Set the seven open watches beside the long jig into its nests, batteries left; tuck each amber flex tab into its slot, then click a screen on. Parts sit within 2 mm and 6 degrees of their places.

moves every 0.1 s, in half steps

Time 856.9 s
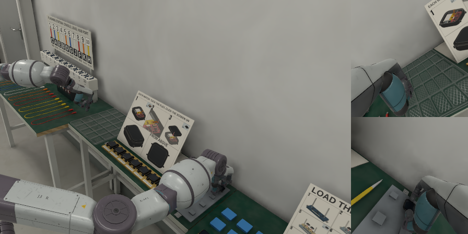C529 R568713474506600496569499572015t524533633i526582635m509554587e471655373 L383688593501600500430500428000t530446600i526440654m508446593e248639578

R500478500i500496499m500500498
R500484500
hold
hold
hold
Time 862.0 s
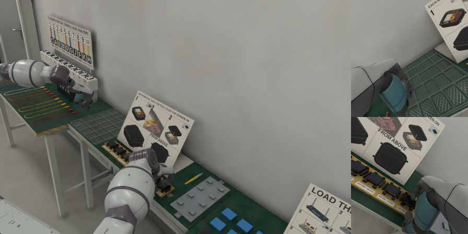C529 R502712466503600498571499570021t524528633i525587634m509554592e462654334 L383688593501600500430501428000t530446600i526440654m508446593e248639578

R498536499
R497534498
Ri499502505
Ri499503506
hold
Ri498504507
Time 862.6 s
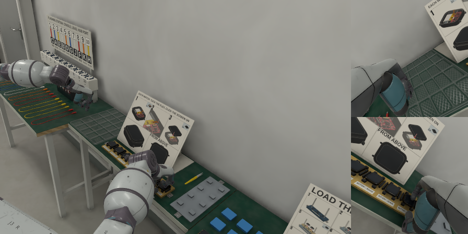C529 R502713466503600500571498570021t524528633i526586632m509554592e462655334 L383688593501600500430501428000t530446600i526440654m508446593e248639578

R498520499
R500510500i498504507
R502504501i498505507
R502498501t500499500i498507505
R501486498t500495500i498512504
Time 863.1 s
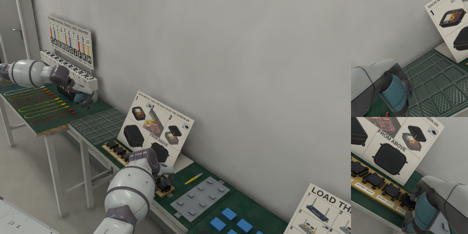C529 R502711466503600499571499570022t524528633i525587638m509554592e462655334 L383688593501600500430500428000t530446600i526440654m508446593e248639578

R502472497i498513502
R506454487i499506498e501472491
R511444473502500501500i501498496
R518440456503498502500i501495496
R522442447502498504500
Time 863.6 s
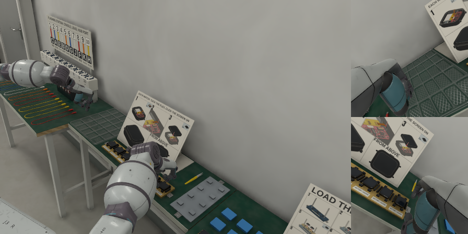C529 R503701462502600499571500570031t524524633i524596637m509554592e461649329 L383688593501600500430500428000t530446600i526440654m508446593e248639578

R522450447502498504500i500498499
R519460455
R515470464501500503500i500499500
R512478475501500503500
R506490487
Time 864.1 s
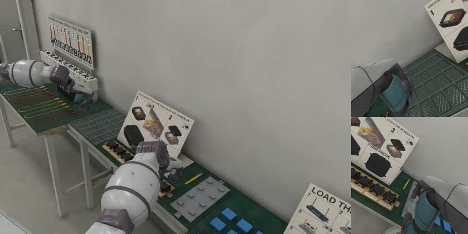C529 R508689450499600501570500571029t524524633i524592635m509554592e457644320 L383688593501600500430500428000t530446600i526440654m508446593e248639578

R502498497
hold
hold
hold
hold
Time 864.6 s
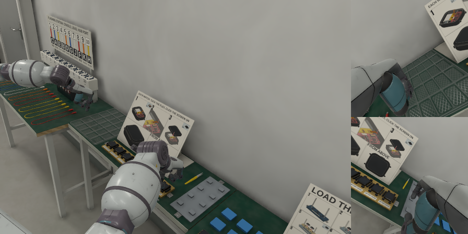C529 R509688449499600500570500571029t524524633i524592635m509554592e457644320 L383688593501600500430500428000t530446600i526440654m508446593e248639578

hold
R500500500
hold
hold
hold
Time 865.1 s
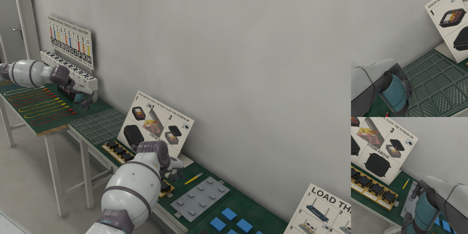C529 R509688449499600500570500571029t524524633i524592635m509554592e457644320 L383688593501600500430500428000t530446600i526440654m508446593e248639578

done
